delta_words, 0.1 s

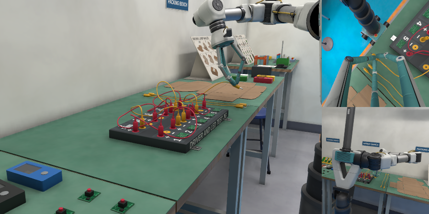R 278 187 1111, 30 92 -27, -89 37 28, 2, tips 0 -4 197, 9 2 199, -9 2 198. Base. Camera 1102, 0 25 97, 100 -1 0

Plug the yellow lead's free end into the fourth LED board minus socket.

R left 17 up 11 near 29 tipaway 1 ccw 2 tipleft 11 close 2t500503499i486496495m514496495 B500500500
